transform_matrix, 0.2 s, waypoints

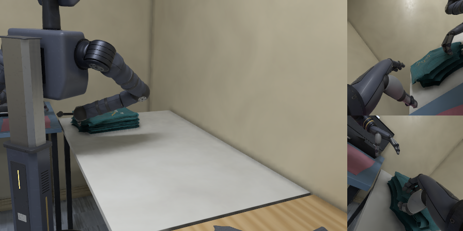R 362 130 70, 47 36 -81, 64 49 59, 35, tips 15 22 125, 21 72 125, 4 72 125, -12 72 121, -28 74 109. L 431 371 128, 49 -52 -71, -49 51 -71, 96, tips 15 12 123, 21 -105 124, 4 -106 126, -13 -107 121, -28 -104 102. Base. Camera -1016 -1005 603, 89 37 -27, 40 -92 5
right matrix: -0.608 0.642 0.467 0.362 0.794 0.493 0.357 0.130 -0.001 0.587 -0.809 0.070; gripper: 0.035; thumb: 0.015 0.022 0.125; index: 0.021 0.072 0.125; middle: 0.004 0.072 0.125; ring: -0.012 0.072 0.121; little: -0.028 0.074 0.109
left matrix: -0.727 -0.486 0.485 0.431 -0.686 0.513 -0.515 0.371 0.001 -0.708 -0.707 0.128; gripper: 0.096; thumb: 0.015 0.012 0.123; index: 0.021 -0.105 0.124; middle: 0.004 -0.106 0.126; ring: -0.013 -0.107 0.121; little: -0.028 -0.104 0.102
base: 0.000 0.000 0.000

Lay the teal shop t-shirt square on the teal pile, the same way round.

right matrix: -0.615 0.641 0.459 0.359 0.788 0.503 0.355 0.132 -0.003 0.580 -0.815 0.077; gripper: 0.033; thumb: 0.015 0.023 0.124; index: 0.021 0.071 0.125
left index: 0.021 -0.106 0.125; ring: -0.012 -0.107 0.121
